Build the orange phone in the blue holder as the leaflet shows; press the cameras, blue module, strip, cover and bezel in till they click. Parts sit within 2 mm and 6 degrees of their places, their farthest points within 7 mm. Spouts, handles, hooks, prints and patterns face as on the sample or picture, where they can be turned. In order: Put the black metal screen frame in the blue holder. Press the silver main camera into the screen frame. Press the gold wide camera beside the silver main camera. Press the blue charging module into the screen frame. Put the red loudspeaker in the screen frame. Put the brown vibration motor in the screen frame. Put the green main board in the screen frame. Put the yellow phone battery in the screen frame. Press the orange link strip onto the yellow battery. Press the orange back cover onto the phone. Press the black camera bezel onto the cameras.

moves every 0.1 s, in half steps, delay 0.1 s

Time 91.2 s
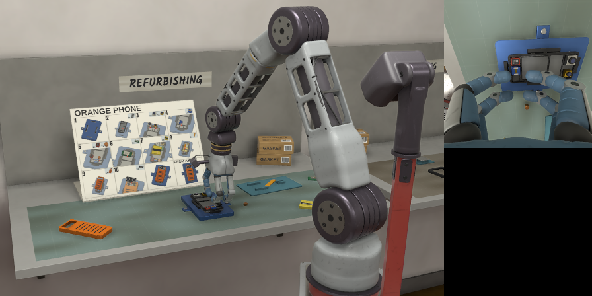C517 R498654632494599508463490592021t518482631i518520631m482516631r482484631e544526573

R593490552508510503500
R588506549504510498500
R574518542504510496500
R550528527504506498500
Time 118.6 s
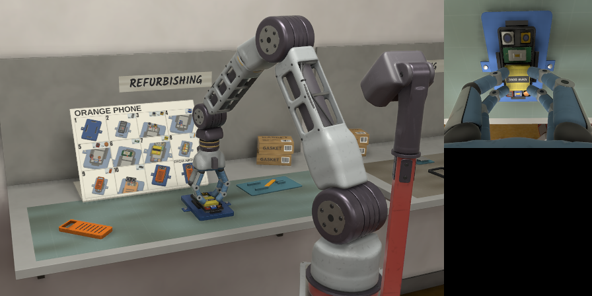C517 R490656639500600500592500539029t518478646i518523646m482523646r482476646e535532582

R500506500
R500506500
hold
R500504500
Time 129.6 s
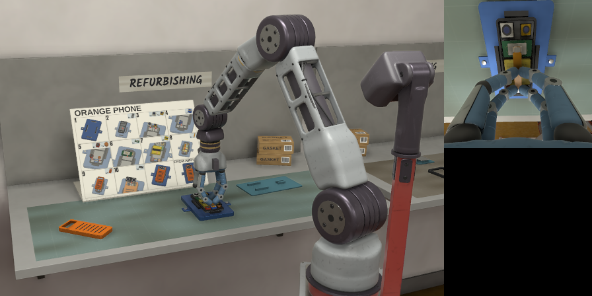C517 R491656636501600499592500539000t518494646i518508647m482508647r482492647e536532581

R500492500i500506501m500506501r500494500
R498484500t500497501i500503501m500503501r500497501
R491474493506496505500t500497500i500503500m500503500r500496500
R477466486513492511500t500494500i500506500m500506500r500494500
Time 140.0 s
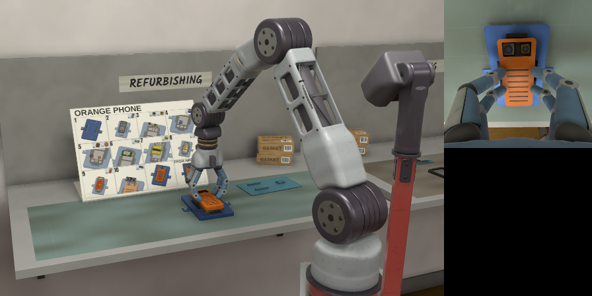C517 R488655642499600500592500539042t518472646i518530646m482530646r482470647e534534584

R500530500m500471490
R500534500
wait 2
R500518500
R500506500m500471491r500532489
R500502500t500512496i500479494m500479494r500524493
R500500500t500501500i500493499m500493499r500508499
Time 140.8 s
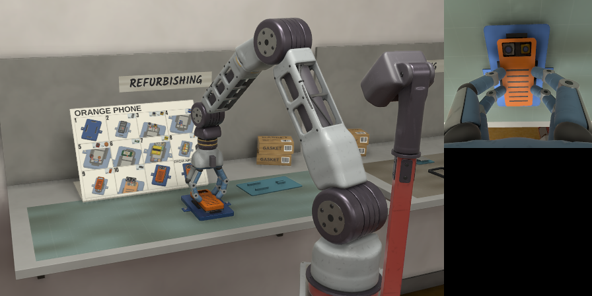C517 R488655642500600500592500539042t518472646i518530646m482530646r482470646e534534584

R500498500t500494500i500504500m500503500r500497500
R500496500t500492501i500505501m500505501r500495500
R500490500i500506501m500506501r500494500
R502484500500498500500t500502500i500498500m500499500r500502500
R514474501506494503500t500508500i500493500m500493500r500508500
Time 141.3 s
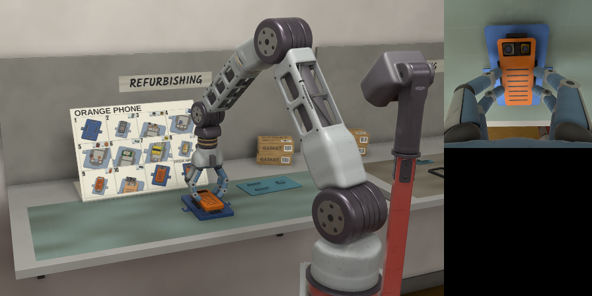C517 R488654642500600500592500539053t518465647i518534647m482534647r482466646e535534583

R530468505511490507500t500511500i500489500m500489500r500512500
R552466507519482512500t500511500i500488500m500488500r500512500
R567472509523476512500t500505500i500495500m500495500r500504500
R579476510525472509500t500506498i500491497m500491497r500509497
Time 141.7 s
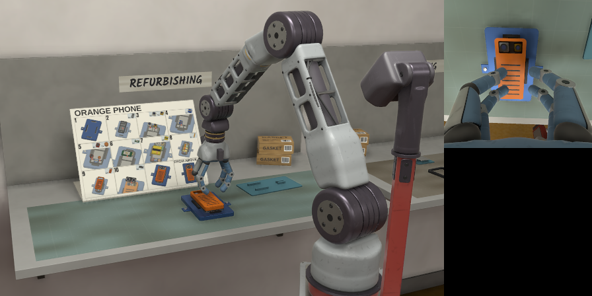C517 R494649643495600507589501546032t518476647i518524647m482525647r482476647e541529578

R585482513526470505500t500501500i500498500m500499500r500501500
R593486515524468498500t500503501i500497501m500497501r500503501
R601488516521468494500t500505499i500493498m500493498r500507498
R605490519517466488500t500500501i500499500m500500501r500500501
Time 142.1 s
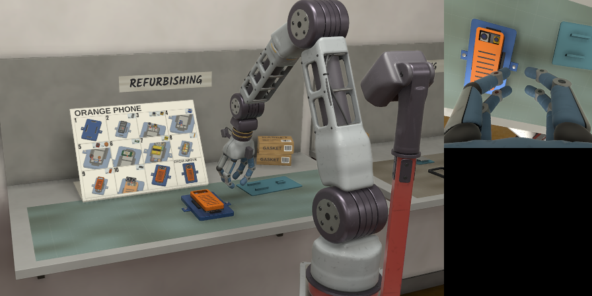C517 R511644646487597523577495563023t518480646i518519646m482520646r482480646e554522569

R609492519514466483500t500501500i500499500m500499500r500501500
R610494521510466481500t500499500i500502501m500502501r500498501
R612496521506466480500i500501501
R612498521506466479500
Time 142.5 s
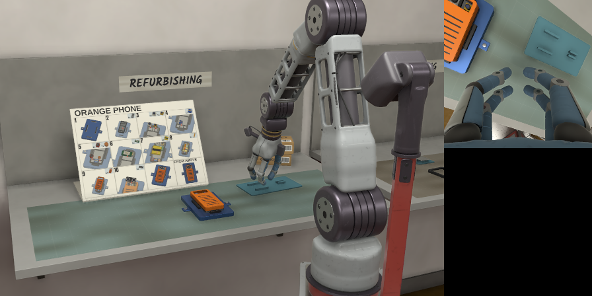C517 R533643650490595529559482579018t518483646i518517646m482518646r482483646e562520565

R615502520504466478500
R615504520502466478500t500500501
R614504522502466478500
R612508521500466478500
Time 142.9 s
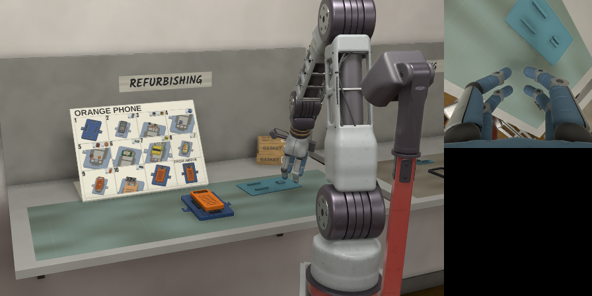C517 R557643655495595530535473590019t518482646i518518647m482518646r482483646e568520566

R610510521500466478500
R608514521500464478500
R607518519500466480500
R595522518500470482500
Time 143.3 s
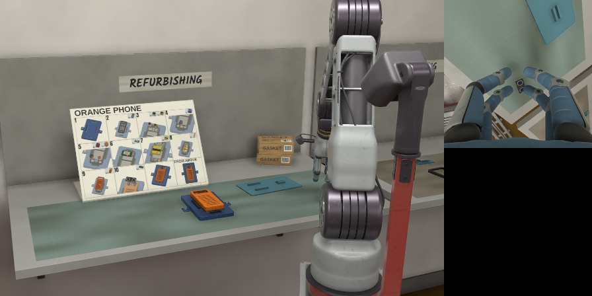C517 R580644659501595531507469595019t518482647i518518647m482518646r482483646e573521570

R577526514500476484500
R551528509501482488500
R532528505501490492500
R514516501
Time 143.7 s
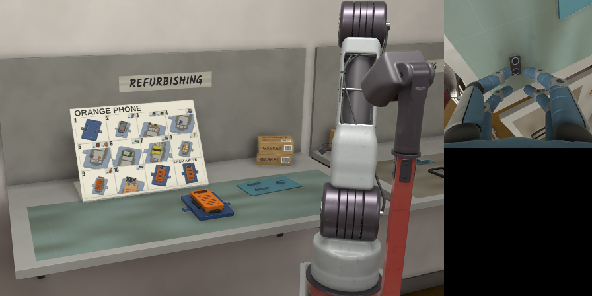C517 R596650662506595531487470594019t518482647i518518647m482518646r482483646e579524577

R504508500500498498500
hold
hold
R501506508490500503500
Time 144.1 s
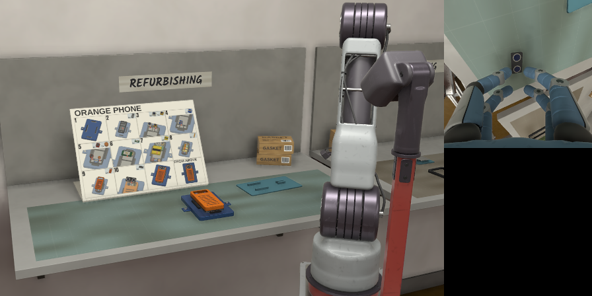C517 R598652662507595532484470594019t518482647i518517647m482518646r482483646e580525578

R503512514477500506500
R504516519467500507500
R503516514465500507500
R501520512469500505500
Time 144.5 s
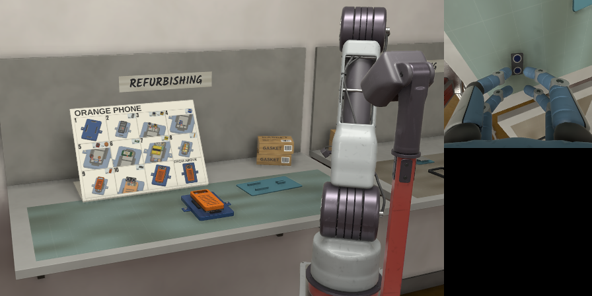C517 R598654664504598519485482597019t518482647i518517647m482518646r482483646e581528585

R501524510475500506500
R501528506483500504500
R502530504
R500522502
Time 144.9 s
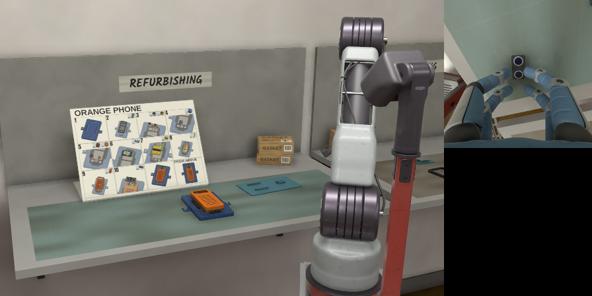C517 R599659666500600500485500599019t518482647i518517647m482518646r482483646e583534596

R500512500
R500504500
R500502500
Rt500503500m500499501r500501501
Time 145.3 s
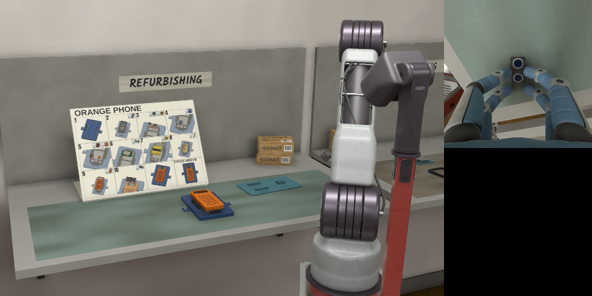C517 R599662666500600500485500599019t518482647i518517647m482518646r482483646e584535598

Rt500506500m500496501r500504501
Rm500495500r500505500
Rt500500499m500494500r500506500
Rm500494499r500506499
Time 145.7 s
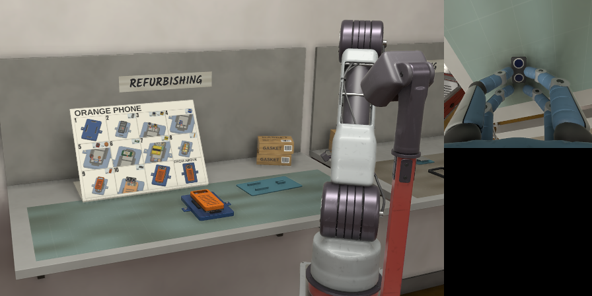C517 R599662666500600500485500599017t518486647i518519647m482515647r482485647e584535598

Rm500494500r500506500
Rm500495500r500505500
Rm500495500r500505500
Rt500501500i500497499m500498499r500502499
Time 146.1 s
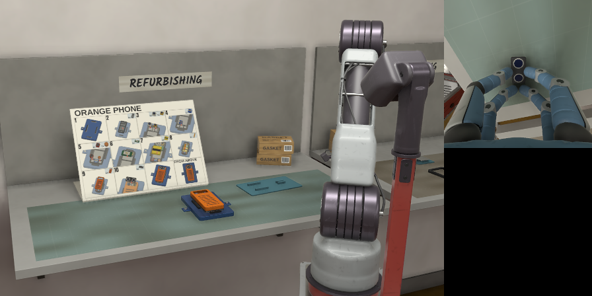C517 R599662666500600500485500599018t518484646i518518647m482508647r482492647e584535598

Rt500505498i500491497m500494496r500506496
Rt500506498i500491497m500493496r500507496
Rt500506498i500491497m500492496r500508496
Rt500505498i500492497m500491496r500509496
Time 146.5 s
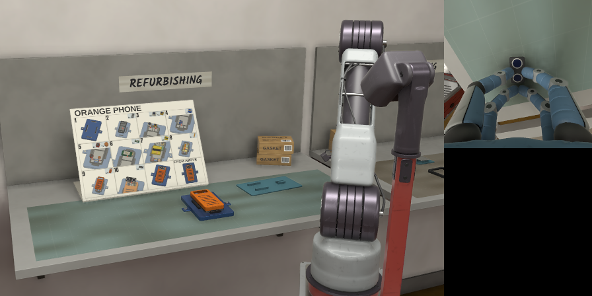C517 R599662666500600500485500599011t518487645i518514645m482506646r482494646e584535598

Rt500506498i500490497m500489496r500511496
Rt500507498i500489496m500488495r500512495
R500500500
R500494500
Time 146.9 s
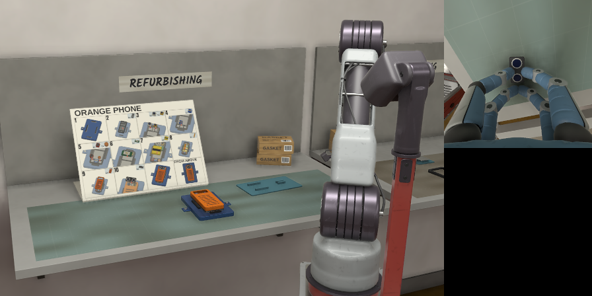C517 R599662666500600500485500599010t518487646i518513646m482506646r482495646e584535598

R498486500t500507497
R492472499504500498500
R480458498508498497500
R456450494518496498500
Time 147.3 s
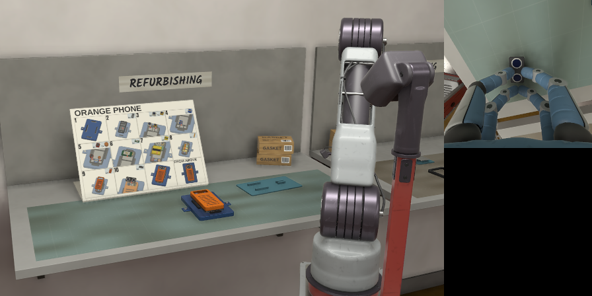C517 R598658666500600502485499599010t518487646i518513646m482506646r482495646e583534596

R432452493524494496500
R411456489528494499500
R397464490528492501500
R391472487526492503500
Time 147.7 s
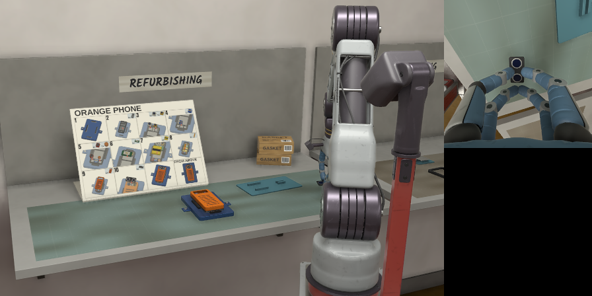C517 R585649665502599516481485597010t518487646i518513646m482506646r482495646e576526583

R389478489520490504500
R389482489514490505500
R388488491507490507500
R388492491503490506500
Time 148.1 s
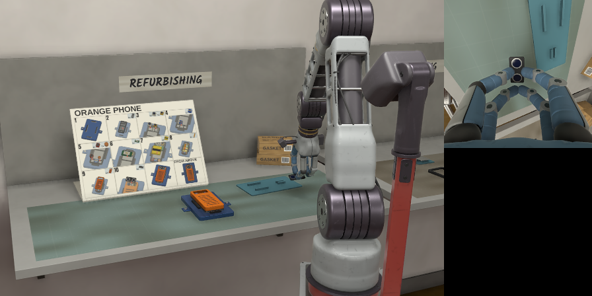C517 R560644663498595531475469592010t518487646i518513646m482506646r482495646e568522573

R388494493501490506500
R386494491499490508500
R386498491497490508500
R386502491495490506500
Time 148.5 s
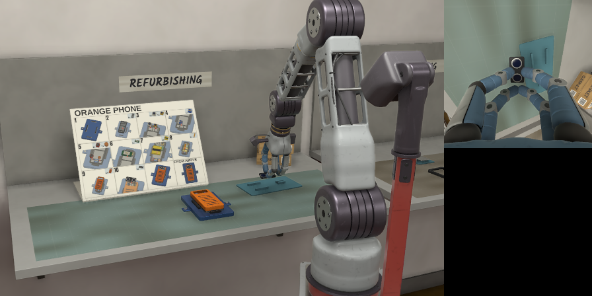C517 R536643661492595532470467590010t518487646i518513646m482506646r482495646e562522571

R386504493494490503500
R386508493490492503500
R386510493484494498500
R388516493477494494500
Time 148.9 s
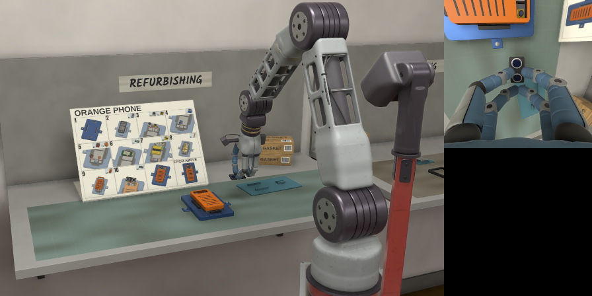C517 R513644659489596525466472590010t518487646i518513646m482506646r482495646e554524575

R392520493473494491500
R406526497473496489500
R424528498475496487500
R450532499481498490500
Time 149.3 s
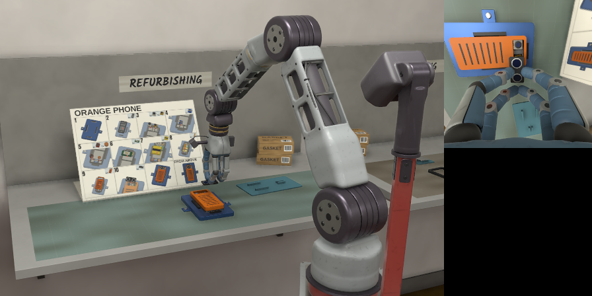C517 R492648657496600507461492592010t518487646i518513646m482506646r482495646e540532585

R470530499489500493500
R488518499
hold
hold
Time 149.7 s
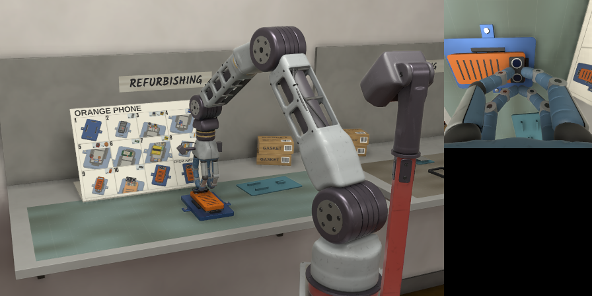C517 R487653657501600500461500592010t518487646i518513646m482506646r482495646e532539592

hold
R500502500
R502506500
R502506500
R500504500
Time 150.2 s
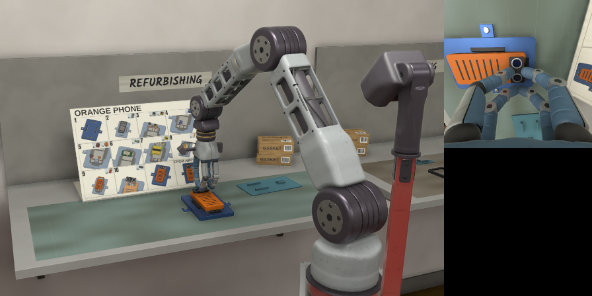C517 R487654657500600500461500592010t518487646i518513646m482506646r482495646e533539592

R500504500
R500506500
R500506500
R500508500
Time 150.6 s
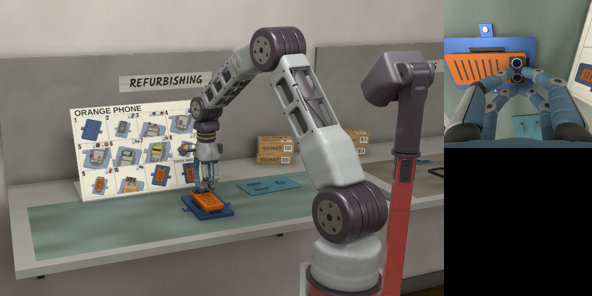C517 R487654657500600500461500592010t518487646i518514646m482506646r482495646e532540592

R500510500
R500512500
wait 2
R500516500t500512495i500482492m500481490r500519490
R500518500t500517492i500475487m500474484r500526484
R500522498t500518492i500474487
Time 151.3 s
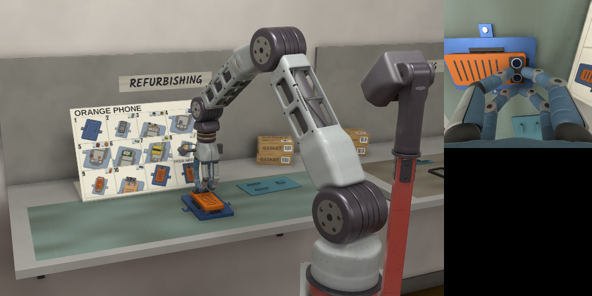C517 R487655657499600500461500592010t518487645i518513645m482506646r482495646e532540592

R500526498t500518491
R500530500
R500532500
hold
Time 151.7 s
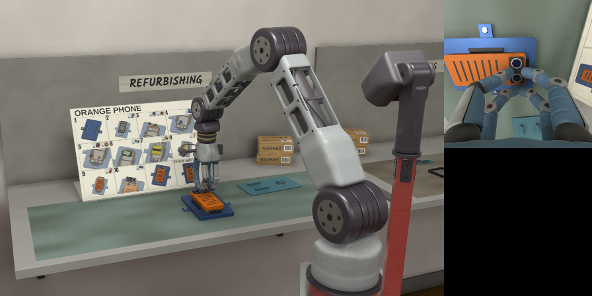C517 R487655657499600500461500592010t518486645i518513645m482505645r482495645e532540593

hold
R500516498
R500502498t500518492i500475487
R500498498t500513495i500482492m500483490r500517490
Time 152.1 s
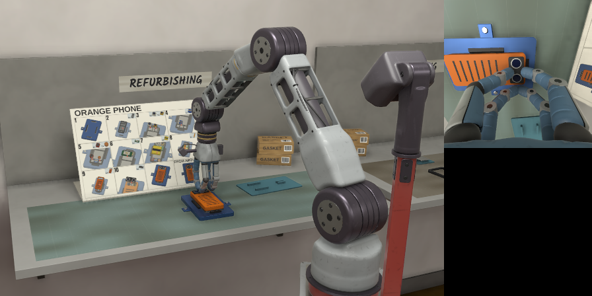C517 R487655657499600500461500592010t518486645i518513645m482505645r482495645e533540593

R500498500t500503500i500495498m500499498r500500498
R500496500t500496501i500504501m500511501r500488501
R500494500t500495501i500506501m500512501r500488501
R500490500t500495501
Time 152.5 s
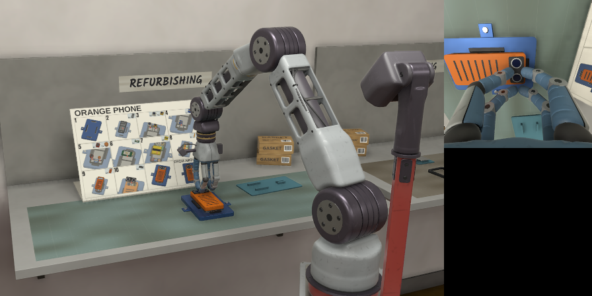C517 R487654657500600500461500592013t518485646i518514646m482510645r482489645e532540592

R500484500t500498501i500503501m500505501
R502468498502500502500t500497500i500504500m500505500r500495500
R505448494506500505500t500494500i500507500m500508500r500492500
R509426487517500512500t500491500i500509500m500510500r500490500
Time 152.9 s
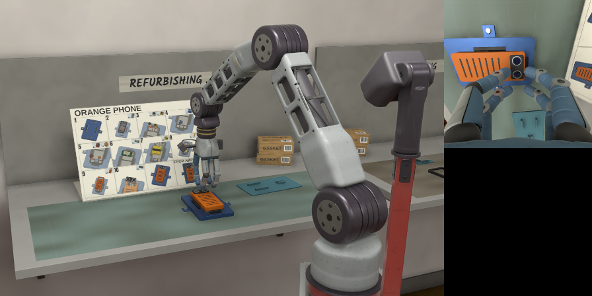C517 R487650657499600501461499592023t518480646i518520646m482519646r482481646e533538591

R516414478526500519500t500489500i500511500m500511500r500489500
R523414466532500523500t500491500i500509500m500509500r500491500
R526426462532500521500r500494500
R524446464523500514500
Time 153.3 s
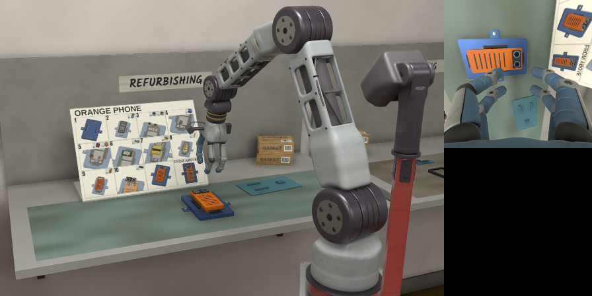C517 R490633652486597519462477590047t518468647i518531646m482531646r482469646e544527575

R519464474511500509500
R511484487
R505494494502500500500
hold
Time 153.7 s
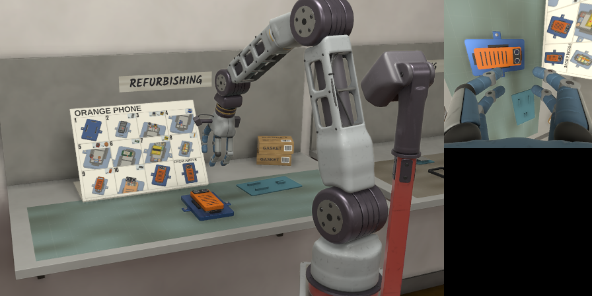C517 R494626648480594527464467587050t518467647i518533646m482533646r482467646e553521563

hold
hold
hold
hold
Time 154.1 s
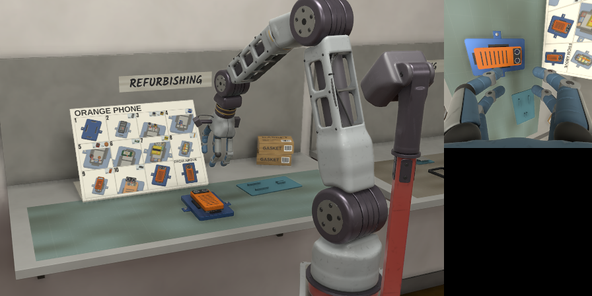C517 R494626648481594528464467587050t518467647i518533646m482533646r482467646e553521563

hold
hold
hold
hold
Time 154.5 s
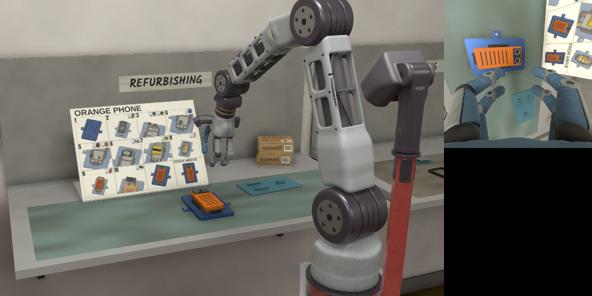C517 R494626648481594528464467587050t518467647i518533646m482533646r482467646e553521563

done
